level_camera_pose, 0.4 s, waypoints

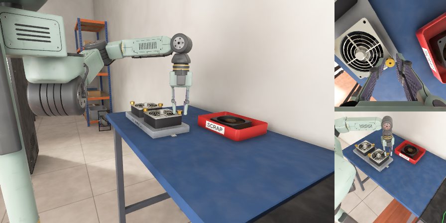R 52 165 715, 0 100 -1, 100 0 -5, 29. Base. Camera 255, 0 24 97, 100 -1 0
R513541429500600499600500495029 B500500500

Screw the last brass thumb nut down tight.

R513541429500600500576500565013
